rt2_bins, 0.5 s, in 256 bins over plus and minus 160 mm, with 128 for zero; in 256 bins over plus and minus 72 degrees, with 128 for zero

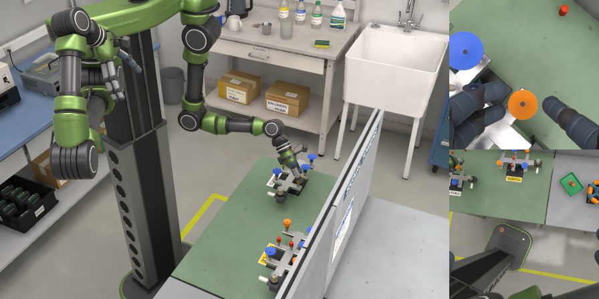R 234 -232 1605, 32 22 -92, 47 -88 -5, 126, tips 0 -75 146, 12 74 147, -12 74 147. L 450 364 983, 26 33 -91, 78 -62 0, 33, tips 0 26 146, 12 -24 147, -12 -24 146. Base. Camera 1282 -936 2285, -55 57 -61, 74 67 -3

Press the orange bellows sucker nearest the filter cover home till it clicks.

0 128 128 128 128 128 128 0 128 128 128 128 128 128 128 128 128 114 140 134 128 128 128 188 128 128 128 128 128 128 128 128 128 128 128 128
